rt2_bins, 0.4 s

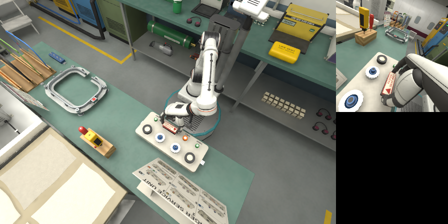R 578 86 84, 24 1 -97, 2 -100 0, 57, tips 22 14 177, 21 119 178, 9 64 89, -15 61 80, -31 59 72. Base. Camera 902 294 926, -41 -28 -87, -58 81 1

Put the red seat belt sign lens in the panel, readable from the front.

0 128 128 125 128 127 126 177 128 128 128 128 128 128 128 128 128 128 128 128 128 128 128 128 128 128
